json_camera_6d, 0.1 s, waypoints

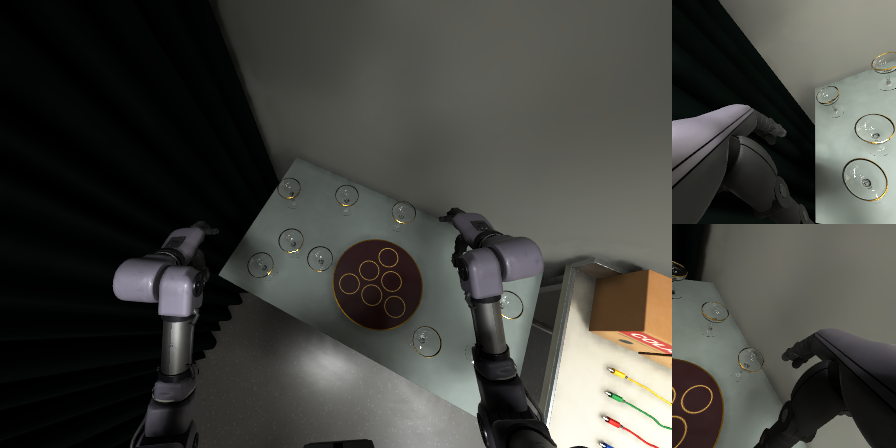R 305 39 707, 0 36 93, -5 -93 36, 96, tips 15 -12 123, 26 105 124, 5 106 125, -11 40 66, -27 37 60. L -333 73 694, 0 36 93, 5 93 -36, 96, tips 15 12 123, 26 -105 124, 5 -106 125, -11 -40 66, -27 -37 60. Base. Head -3 69. Camera 1011, 0 -36 -93
{"right": {"position": [0.305, 0.039, 0.707], "rotation": [-0.999, 0.050, -0.020, -0.054, -0.930, 0.363], "gripper": 0.096, "thumb": [0.015, -0.012, 0.123], "index": [0.026, 0.105, 0.124], "middle": [0.005, 0.106, 0.125], "ring": [-0.011, 0.040, 0.066], "little": [-0.027, 0.037, 0.060]}, "left": {"position": [-0.333, 0.073, 0.694], "rotation": [0.999, -0.049, 0.024, 0.055, 0.930, -0.363], "gripper": 0.096, "thumb": [0.015, 0.012, 0.123], "index": [0.026, -0.105, 0.124], "middle": [0.005, -0.106, 0.125], "ring": [-0.011, -0.040, 0.066], "little": [-0.027, -0.037, 0.060]}, "base": [0.000, 0.000, 0.000], "head": [-0.054, 1.199]}

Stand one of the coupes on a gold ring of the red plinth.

{"right": {"position": [0.295, 0.017, 0.738], "rotation": [-0.999, 0.050, -0.020, -0.054, -0.930, 0.364], "gripper": 0.096, "thumb": [0.015, -0.012, 0.123], "index": [0.026, 0.105, 0.124], "middle": [0.005, 0.106, 0.125], "ring": [-0.011, 0.040, 0.066], "little": [-0.027, 0.037, 0.060]}, "left": {"position": [-0.333, 0.073, 0.695], "rotation": [0.999, -0.039, 0.019, 0.043, 0.932, -0.360], "gripper": 0.096, "thumb": [0.015, 0.012, 0.123], "index": [0.026, -0.105, 0.124], "middle": [0.005, -0.106, 0.125], "ring": [-0.011, -0.040, 0.066], "little": [-0.027, -0.037, 0.060]}, "base": [-0.001, -0.001, 0.001], "head": [-0.069, 1.199]}
